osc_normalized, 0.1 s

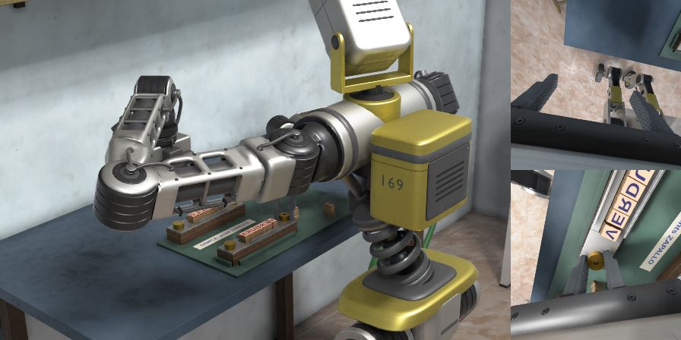R 394 -159 56, 0 0 -100, 80 60 0, 24. L 287 295 272, 0 0 -100, 0 -100 0, 110. Base. Camera -811 1214 895, 64 -68 -37, -74 -68 -3

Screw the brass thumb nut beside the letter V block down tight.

[0.000, 0.000, 0.000, -0.008, -0.008, -0.321, 1.00, 0.000, 0.000, 0.000, 0.000, 0.000, 0.000, -1.00, 0.000, 0.000, 0.000]
